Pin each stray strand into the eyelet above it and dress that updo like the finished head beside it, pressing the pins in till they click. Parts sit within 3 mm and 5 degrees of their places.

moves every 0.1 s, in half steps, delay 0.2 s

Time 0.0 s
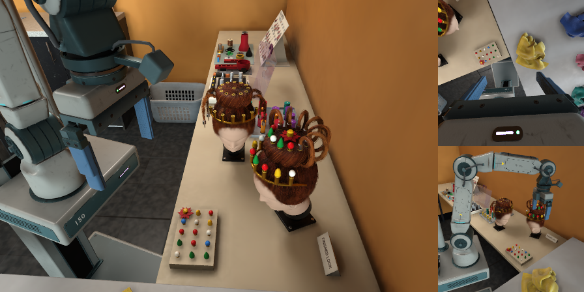C538 R465568329500600499465500406110e398510384

hold
B500500503
B500500511
B500500523
B500500536
R500500502 B500500546
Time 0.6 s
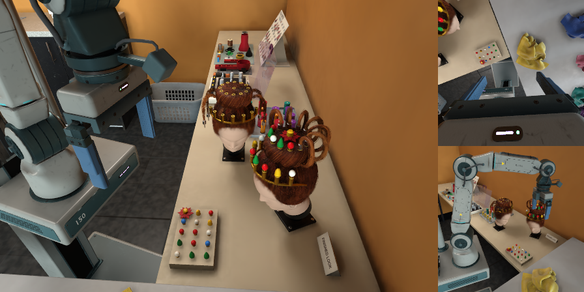C538 R467568330500600499467500406110e398510384

B500500555
R500500502 B500500562
B500500569
R500500502 B500500574
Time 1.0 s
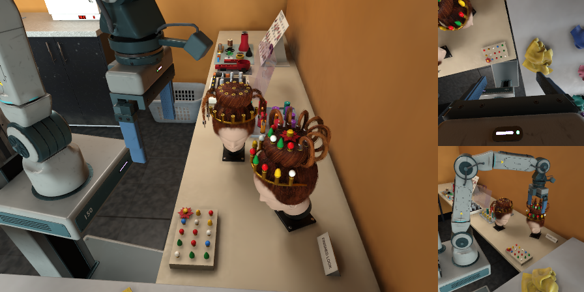C538 R476568345501600500480500402110e399510388

B500500579
B500500581
B500500581
B500500579
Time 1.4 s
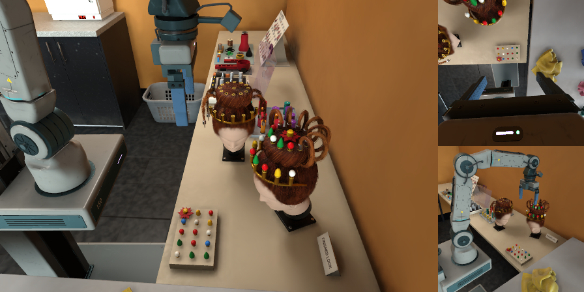C538 R485568370501600500502500400110e401510395

B500500576
B500500572
B500500565
B500500557
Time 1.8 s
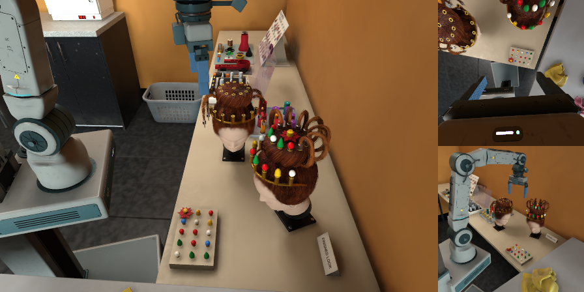C538 R489568397501600500525500403110e402510402

B500500548
B500500539
R502500498 B500500528
B500500516
